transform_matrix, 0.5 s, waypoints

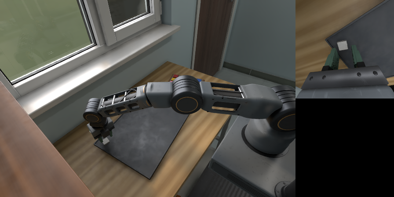R 603 369 62, 14 -3 -99, -21 -98 0, 37. Base. Camera 106 545 689, 54 -51 -67, -75 -66 -9
matrix: 0.969 -0.205 0.137 0.603 -0.203 -0.979 -0.030 0.369 0.141 0.002 -0.990 0.062; gripper: 0.037
base: 0.000 0.000 0.000

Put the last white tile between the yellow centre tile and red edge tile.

matrix: 0.972 -0.177 0.153 0.607 -0.175 -0.984 -0.026 0.380 0.155 -0.002 -0.988 0.048
base: 0.000 0.000 -0.001
